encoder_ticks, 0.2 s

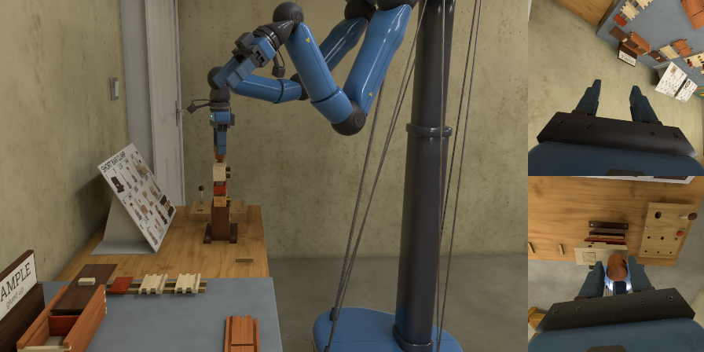R joints -30 39 63 0 -101 -164, 582 74 277, 1 1 -100, 24 -97 -1, 43. L joints 30 21 127 0 -97 0, 543 484 506, 66 39 -64, -50 87 1, 52. Torso joints 804. Base. Camera 499 1584 540, -4 -97 -23, -100 4 0
1709,2493,2766,2052,895,185,43,2390,2283,3493,2046,939,2044,52,804,0,0,2048

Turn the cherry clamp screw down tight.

1709,2493,2764,2053,897,180,20,2390,2283,3493,2046,939,2044,52,804,0,0,2048
